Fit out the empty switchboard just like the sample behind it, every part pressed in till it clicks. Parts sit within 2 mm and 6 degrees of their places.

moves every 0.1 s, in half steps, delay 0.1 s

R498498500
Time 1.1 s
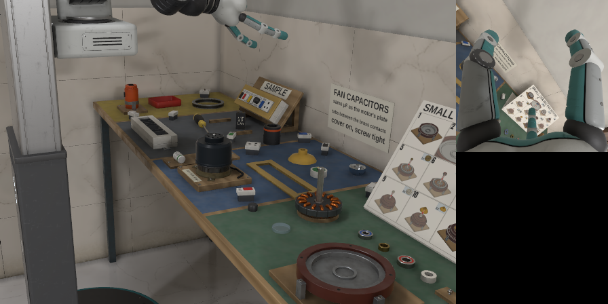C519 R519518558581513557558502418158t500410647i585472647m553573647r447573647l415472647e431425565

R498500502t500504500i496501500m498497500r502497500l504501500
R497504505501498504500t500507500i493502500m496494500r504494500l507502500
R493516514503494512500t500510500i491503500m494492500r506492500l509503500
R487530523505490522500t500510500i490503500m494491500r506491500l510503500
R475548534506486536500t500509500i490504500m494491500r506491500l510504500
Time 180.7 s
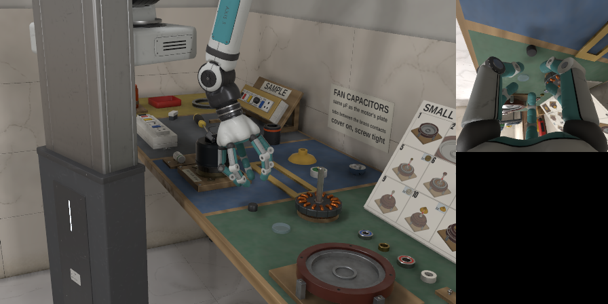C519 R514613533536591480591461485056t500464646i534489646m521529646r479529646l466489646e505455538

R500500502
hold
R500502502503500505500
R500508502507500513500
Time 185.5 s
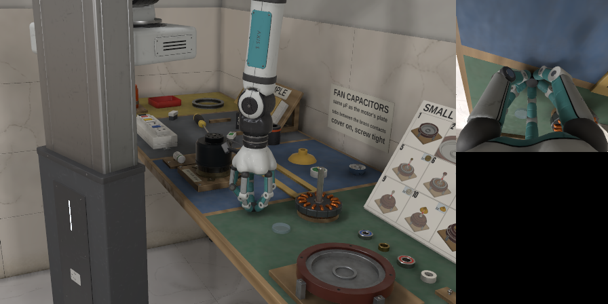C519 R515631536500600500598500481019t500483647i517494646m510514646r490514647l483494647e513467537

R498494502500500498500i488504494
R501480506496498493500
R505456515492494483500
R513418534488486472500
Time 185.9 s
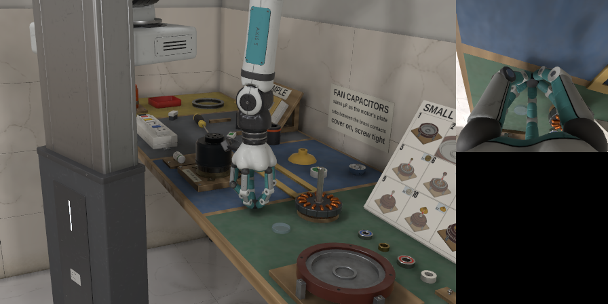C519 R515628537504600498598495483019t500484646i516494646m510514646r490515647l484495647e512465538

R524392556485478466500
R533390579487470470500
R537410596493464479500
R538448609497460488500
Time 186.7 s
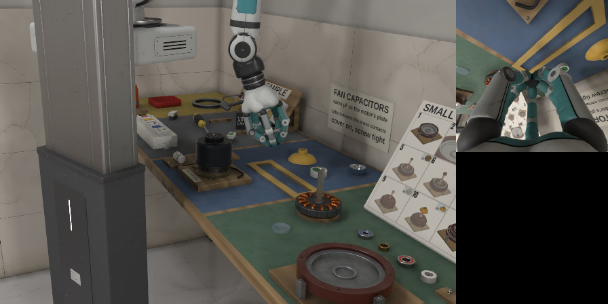C519 R528601573534594499590467529019t500484646i516494646m510514646r490515647l484495647e504441573

R494500624502458491500
R484502624504456491500
R475502622504456491500
R464500620504456491500
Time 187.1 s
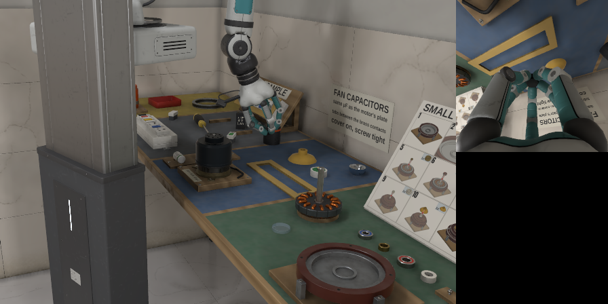C519 R527601600539591511574462555019t500484646i516494646m510514646r490515647l484495647e502442593

R454500618504456491500
R443500617506458490500
R436500612508458490500
R427502606509456492500
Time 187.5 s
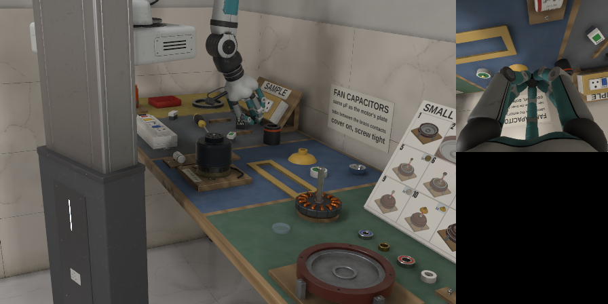C519 R516601630540587528546455576019t500484646i516494646m510514646r490515647l484495647e495444612

R418502602509456494500
R410500597509458494500
R402500589507458494500
R394502580503456497500
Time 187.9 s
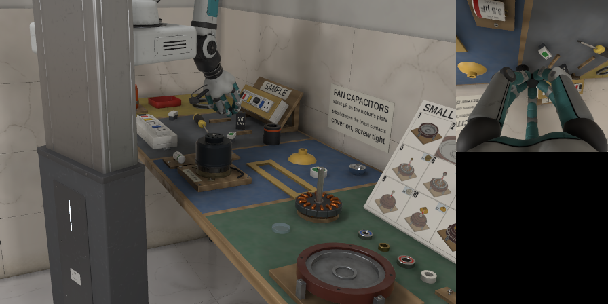C519 R497601653533583544518449584019t500484646i516494646m510514646r490515647l484495647e483447628

R387502575500456500500
R381500566493456504500
R375500558483456506500i488505493m493489493r507488493l512505493
R372500550469458509500
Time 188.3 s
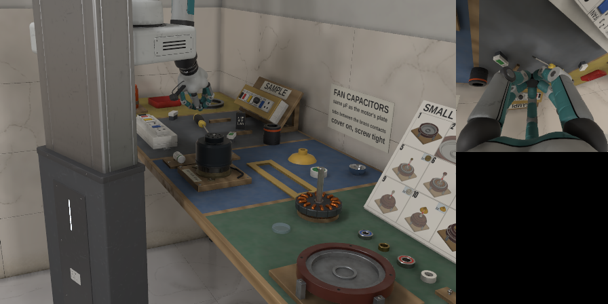C519 R472602669517585549490452587019t500484646i516494646m510514646r490515647l484495647e464447638

R374506541459460509500
R382522530452462506500
R398538520450468505500
R425548512454478504500
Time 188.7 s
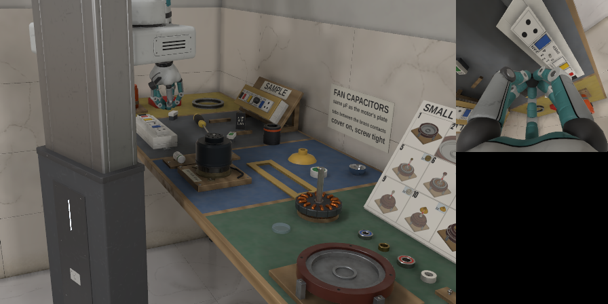C519 R445605677502597523465479591018t500484646i516494646m510514646r490514647l484495647e445444640

R452546506464486502500
R476532501480492500500
R493518497490498500500
hold
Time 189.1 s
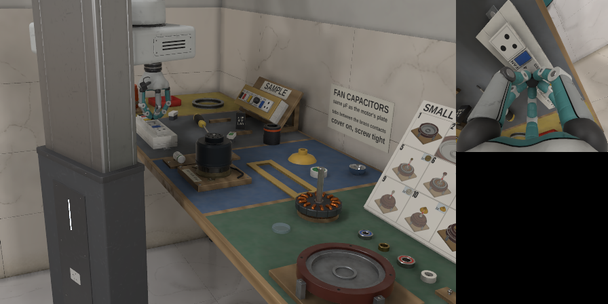C519 R436614677500600501457499590018t500484646i516494646m510514646r490514647l484495647e437453647

hold
hold
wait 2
R501498496
hold
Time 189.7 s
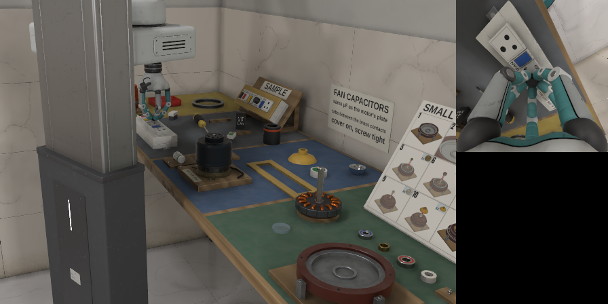C519 R436615677500600500457500590018t500484646i516494646m510514646r490514647l484495647e437454648

R501498496
hold
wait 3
R499502496
hold
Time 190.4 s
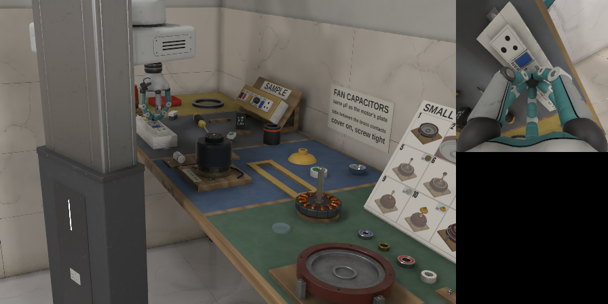C519 R436615677500600500457500590018t500484646i516494646m510514646r490514647l484495647e437454648

R502500498
R502500498
hold
R500498498
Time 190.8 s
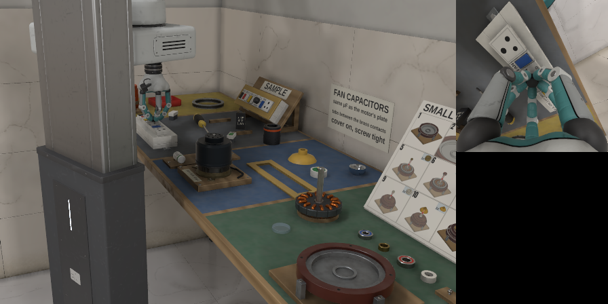C519 R436616677500600500457500590018t500484646i516494646m510514646r490514647l484495647e437455648

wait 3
R500500498
R500502498
R502506498
R501508496
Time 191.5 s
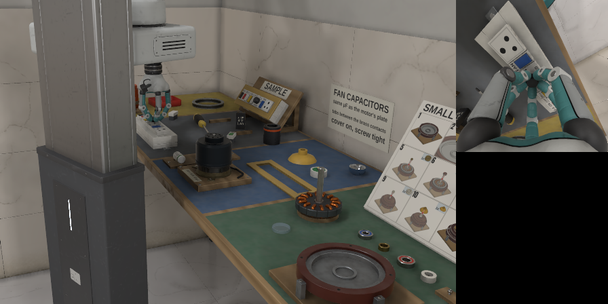C519 R436616677500600500457500590018t500484646i516494646m510514646r490514647l484495647e437455649

R499508496
R500508498i489505494r506488493l511505494
hold
hold
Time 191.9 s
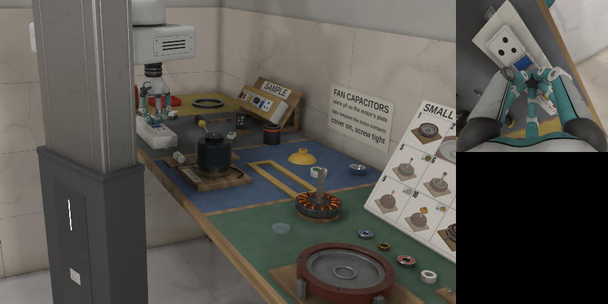C519 R436618677500600500457501590018t500484646i516494646m510514646r490514647l484495647e437457650

Rt500507496i492504495m495492495r505491495l509504495
Rt500502499i497501499m498497499r502497499l503501499
Rt500499500i500499500m501500500r500501500l499500500
Ri501500500m500501500
Rt500499500m500501500r499501500
Ri501500500m500501500l499500500
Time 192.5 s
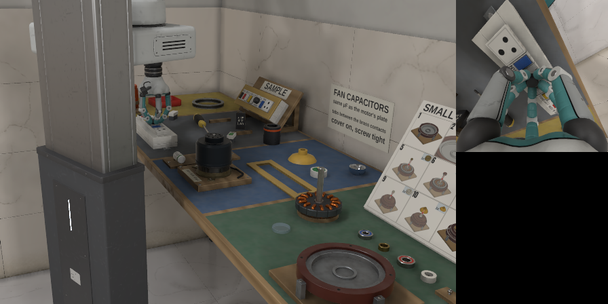C519 R436618677500600500457500590021t500482647i518494647m511515647r489515647l482494647e437457650

R500496498t500497500i503499500m502502500r498502500l497499500
R500490498t500493499i507498499m505506499r496505499l493498499
R502480498502500502500t500490500i510497500m506508500r494507500l490497500
R502472498506504501500t500489500i511497500m507510500r493509500l489496500
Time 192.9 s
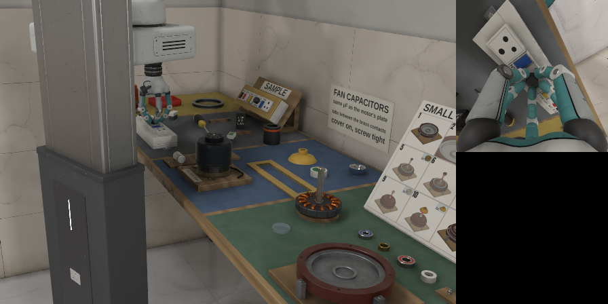C519 R436617677500600500457500590029t500477646i522493646m513519646r487518646l479493646e437456649

R499470506513512501500t500489500i511496500m507510500r493510500l489496500
R498472519519520502500t500489500i511496500m507510500r493510500l489496500
R498480529523530503500t500488500i512496500m507510500r493510500l488496500
R498486537524538505500t500488500i512496500m507510500r493510500l488496500
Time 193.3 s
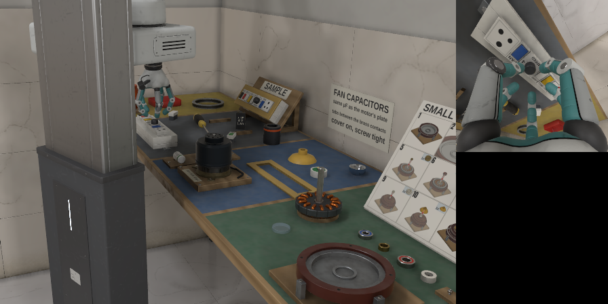C519 R436611681499599511468489594056t500464647i534489646m521530646r479529647l466489646e438451646

R499490535520536508500t500488500i512496500m507510500r493510500l488496500
R500492529516530507500t500490500i510497500m507509500r494509500l490497500
R499500515510518506500m504505500l493498500
R499508504505508503500
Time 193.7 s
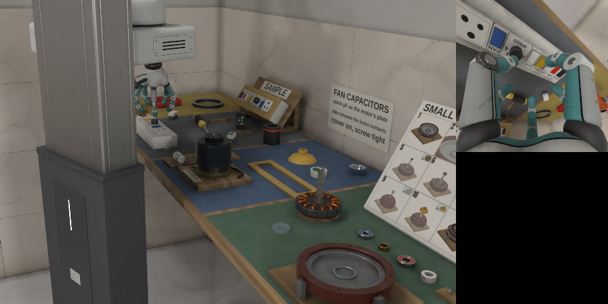C519 R435609688499597524492476597081t500451647i546485646m528540646r472539647l454485647e437450645

R502512500
R501516496r499501500
R501518494
R501520494
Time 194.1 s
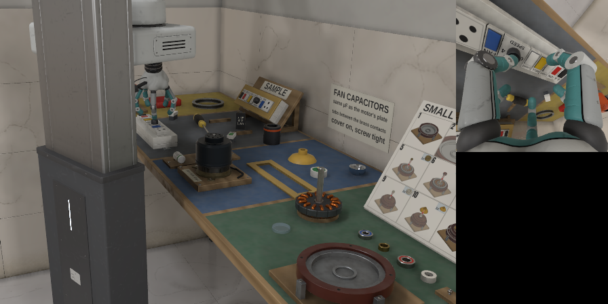C519 R435612689499597525495475597086t500451646i549484646m530542646r470542647l451484647e437453647

R501524496t500496501
R500528498t500493502
R500528502t500490503
R501526504t500487505
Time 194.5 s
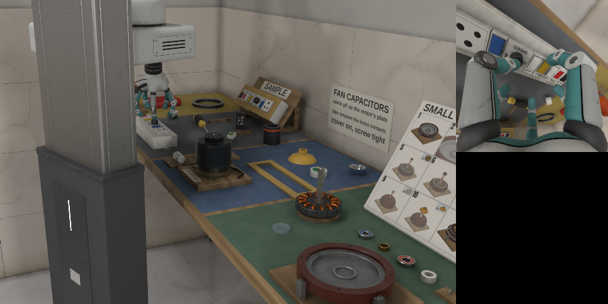C519 R435614687499597523495477597082t500456643i549484646m530542646r470542647l451484646e437454648

Rt500485505
Rt500483506
Rt500482506
Rt500480506
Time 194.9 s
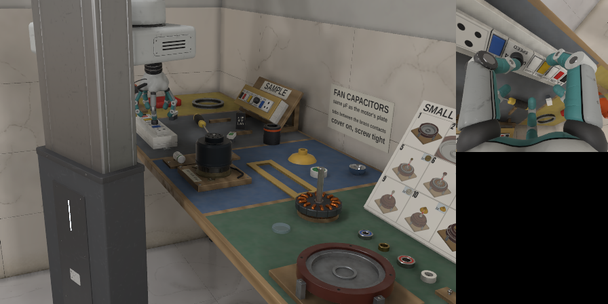C519 R435614687499598521495479598082t500456643i549484646m530542646r470542647l451484646e437454648

R500524502t500479505
R500516502t500478505
R500502500t500477504
R503478493515502501500t500478503
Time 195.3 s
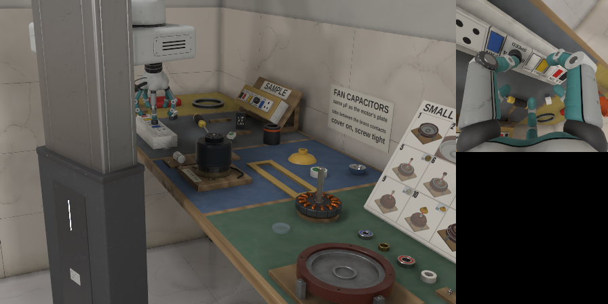C519 R435613688499598522495478597086t500451647i549484646m530542646r470542647l451484646e437454647

R511454485521502502500
R546452478531508500500t500498499
R583468468538518498500t500513498
R610488460540524495500t500515498
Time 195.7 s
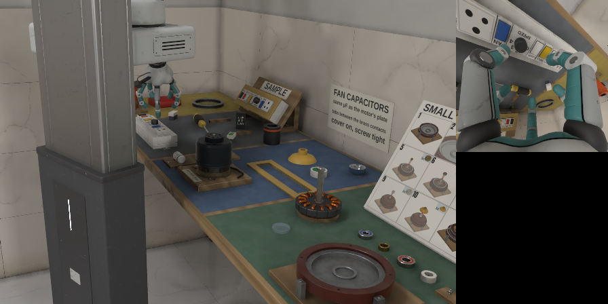C519 R440605687500594534498466594099t500432649i549484646m530542646r470542647l451484646e440447642

R624496459533528493500t500511498
R628500458517530492500t500505499
R623500461499528494500
R594498472482522502500t500501500
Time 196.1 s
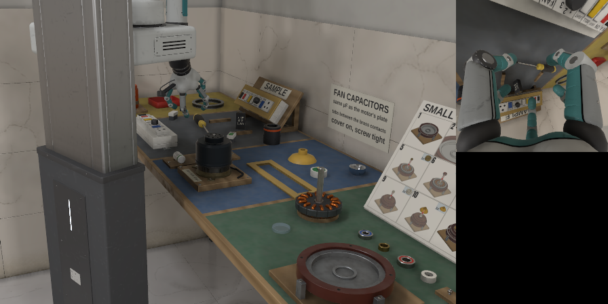C519 R469604677514584552516446583088t500447647i549484646m530542646r469542647l451484647e458449642

R562498483471514506500
R531496491478508505500
hold
hold
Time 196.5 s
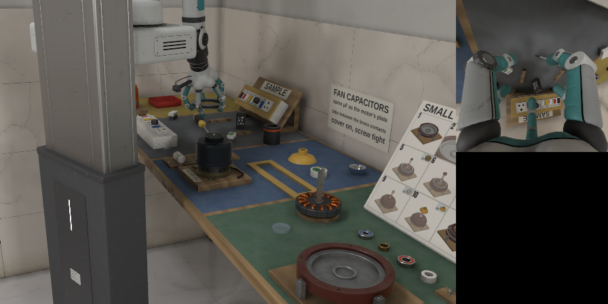C519 R481603674515591538526460588088t500448647i549484646m530542646r469542647l451484647e466446636

hold
R502500498l499500500
Rt500495502i510497502m504505502r497504502l491497501
Rt500482503i530491501m511515503r490514503l473491501
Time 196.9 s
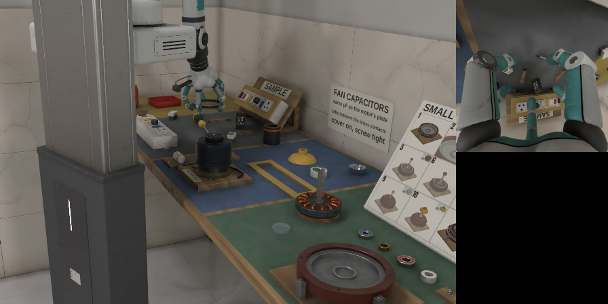C519 R481604674515591537526460588088t500448647i549484646m530542646r469542647l450484647e466445636

Rt500472502i544486495m518525502r482524502l448483491
Rt500473499i547485487m519526498r481526498l453484488
Rt500478497i537488483l467489486
Ri521493487
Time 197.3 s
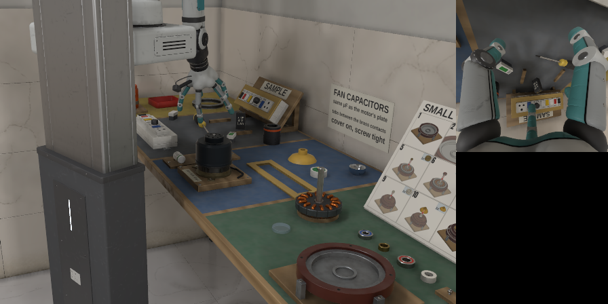C519 R481604674515591538526460588148t500419649i596469642m549567649r451567649l402468640e466446636

Ri512496491l489497491
hold
hold
R503496495511500496500t500503500m499498500r501499500l497499497
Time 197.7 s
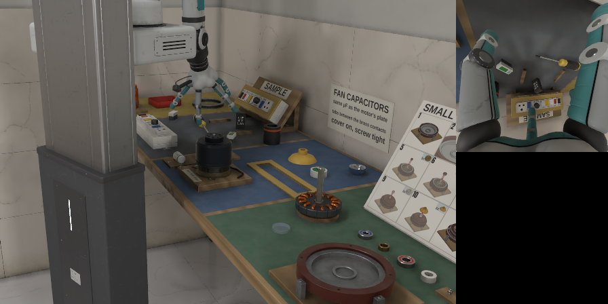C519 R481604674515591538526460588158t500410647i612464630m552572646r448572647l389464631e466446636

R506490490523502491500t500507500m497495500r503496500
R519482473522506489500t500510500m495493500r505493500
R536478458518510490500t500511500m494492500r506492500
R556480437509518494500t500509500m494492500r506491500
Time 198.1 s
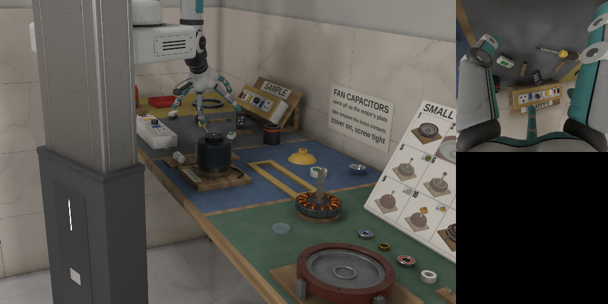C519 R484601671522584549525447581148t500418647i612464630m549566647r452567647l387464629e468446636

R571486419499524496500t500507500m493491500r506491500
R576492408490526500500t500505500m493491500r506491500
R577496402485528505500t500505500m493491500r507491500
R576498396483530508500t500506500m493491500r507491500
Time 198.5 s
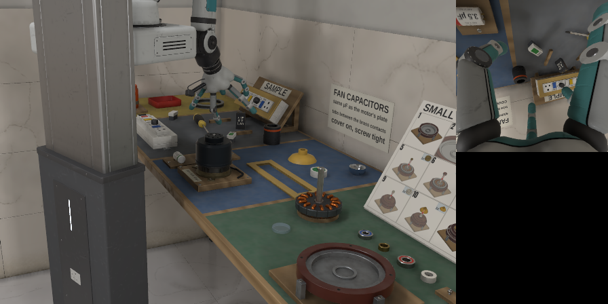C519 R498599656531584544536447577128t500427647i612464630m542557647r458558647l387464629e479444628

R571498393484532510500t500507500m493491500r507491500
R567498392486532509500t500508500m497496500r503497500
R564498388488532509500t500508500m497496500r503496500
R559498385489532506500t500508500
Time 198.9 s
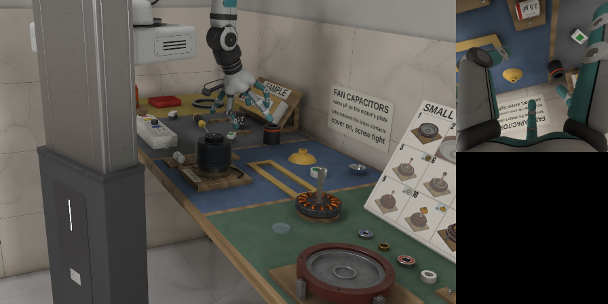C519 R516599629533591525559460570106t500436647i612464630m534548647r465548647l387464629e490440612

R555500386492532502500t500498500
R549502385496534499500t500501500i497501502m496495500r504495500l502501502
R543504386497532495500i500500499m500499500r500499500l500500501
R533514397497528486500t500504500
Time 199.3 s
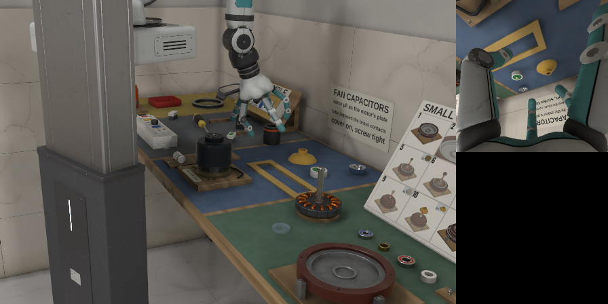C519 R528599604536592513575463555098t500438647i611464631m532544647r468545647l388464629e498439595

R524528411500524482500t500504500
R515536437500518482500t500502500i501499499m499499500r501499500
R510538461499510488500t500502500i501500500m500501500r500501500
R504528483498504498500
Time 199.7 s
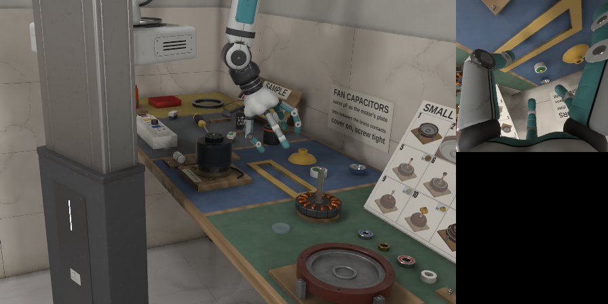C519 R533605586548587507578454543096t500442647i612463629m532545647r467545647l387464629e509447584

R499516496497502505500m501501500
R498506500
R498500500500500502500
hold
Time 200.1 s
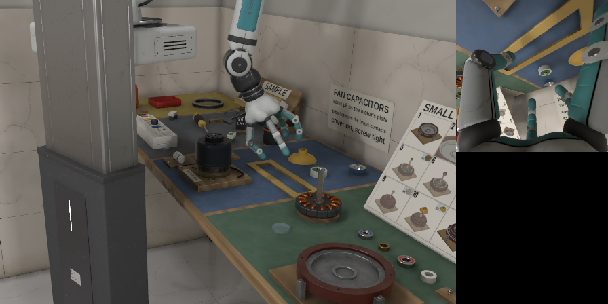C519 R533608585547588505579456542097t500443647i613464629m533545647r467546647l388464629e512452583

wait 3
R498500498
hold
R498500500
R498500500
hold
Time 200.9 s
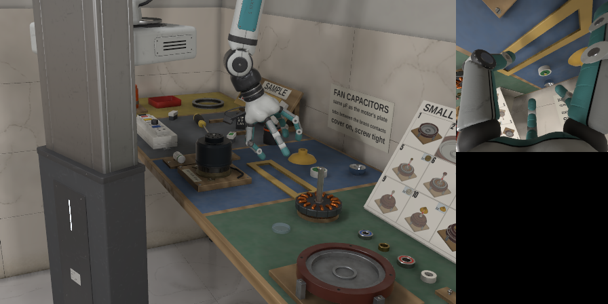C519 R533608585546588505579456542097t500443647i613464629m533545647r467546647l388464629e512452583

hold
Rt500503500m498497500r502497500
R498500498t500507500m496494500r504494500
R498502500499500504500t500510500m494492500r506492500
R496506501499500506500t500511498m493491497r507491497
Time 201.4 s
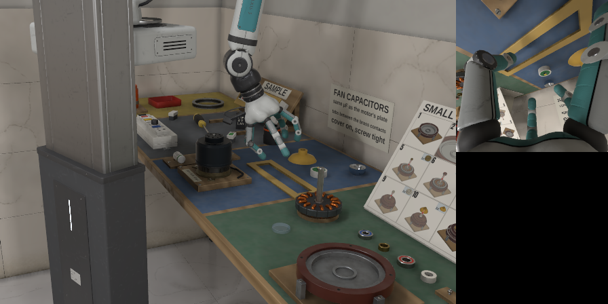C519 R533609585546589505580456542089t500447647i613464629m531542647r469542647l388464629e512452583

R497510503500500510500t500512494m493490493r507490493
R495514503499500515500t500512490m493491490r507490490
R495518505499500516500t500511488m494492489r506491489
R493522506498500519500t500510491m494492492r506492492
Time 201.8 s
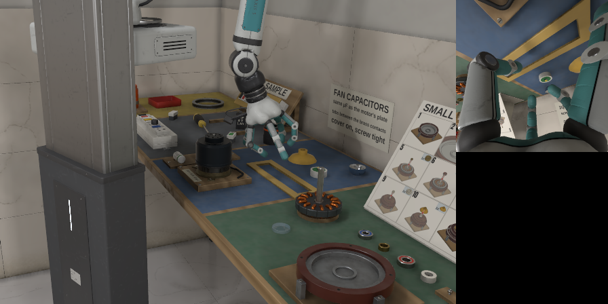C519 R532612586538592505583464542059t500462640i613464629m522530639r478530639l388464630e512452584

R495524505498500521500t500509495m497496495r503496495
R495526505498500521500m497496498r502497498
R493528504498500521500m498497499r502497499
R493528506498500521500t500498503i499500501m499498499r502498499
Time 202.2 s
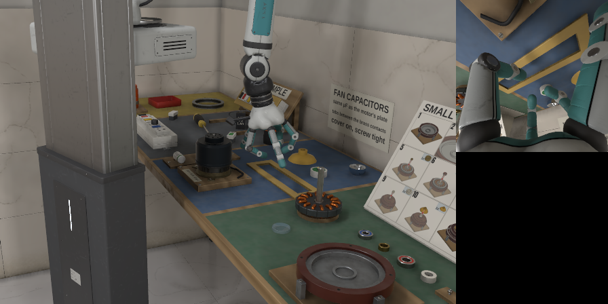C519 R531618587523597503588478543042t500473633i613464629m518524633r482525633l388464630e514455585

R493528506498500521500t500496502i496501504m497496498r503495498l503501503
R493526506496500519500t500496499i500499500m499499500r501499500l500500499
R495522503497500517500t500502498i501500499
R495520503499500515500
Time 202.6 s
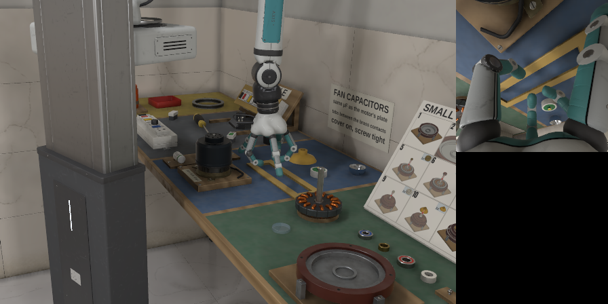C519 R529624589508600501590492543040t500469634i611464630m516522632r485521632l389464631e517460587

R496518501498500511500i501500499l498499498
R497516503499500506500i502499498l498499498
R496512501499502504500
R498508498i502499498l496499496
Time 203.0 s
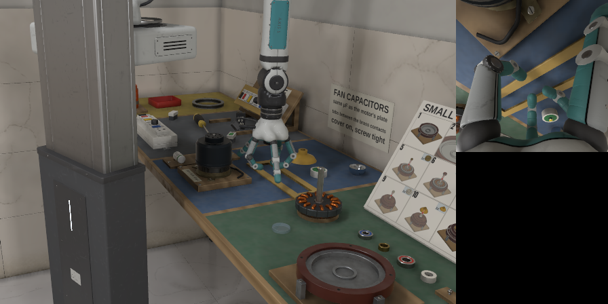C519 R528629589500600500590500543038t500473633i612464630m516522632r484522632l391464633e519464588

R500502498500500500500
R498500500
hold
hold
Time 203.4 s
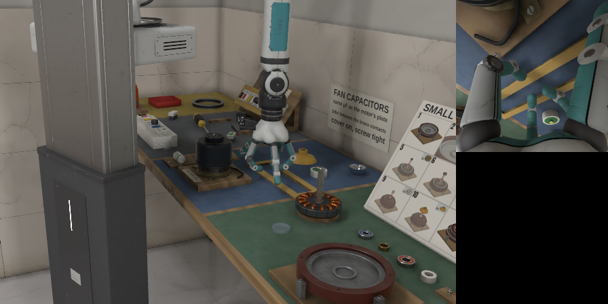C519 R528629590500600500591500542038t500473633i613463629m516522632r484522632l390465632e520465588

hold
R500502498
R502504498
R502512498
R500518500
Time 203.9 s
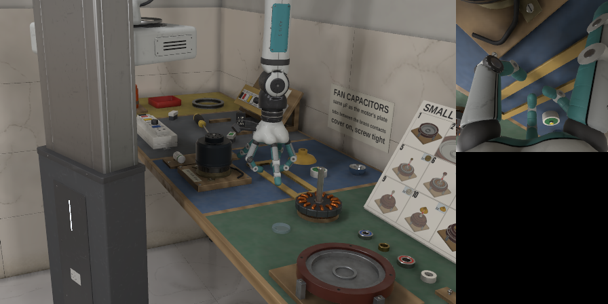C519 R529630589500600500591500542038t500473633i613463629m516522632r484522632l390465632e520466588

R500522500
R500520498
R498514498
R498506500
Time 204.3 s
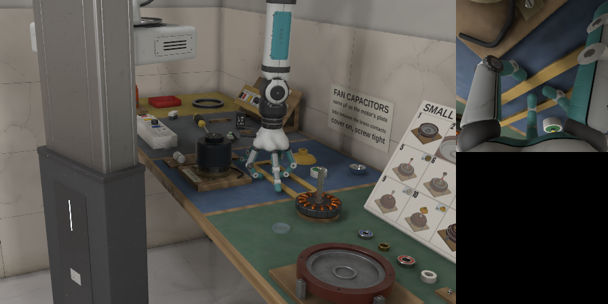C519 R529635589500600500591500542038t500473633i613463629m516522632r484522632l390465632e522471588

hold
hold
Rt500502499m499499500r501499500l497499497
Rt500505499m498496500r503496500
Rt500505500
